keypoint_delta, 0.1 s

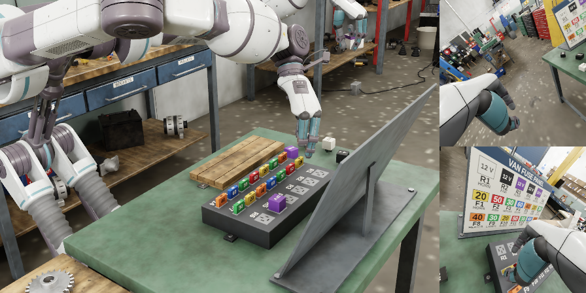R 184 514 1104, -1 100 0, 9 0 -100, 24, tips 21 27 153, 22 89 154, 9 54 93. L 410 402 1638, 0 100 0, -78 0 62, 8, tips 21 -38 153, 24 -78 155, 9 -55 92. Base. Camera 620, -2 42 91, 100 5 0

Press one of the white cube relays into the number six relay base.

R519500540496500494508500506t500500500i500500500m500500500 L500500500503499497496499503t500500499i500500500m500500499 B500500500
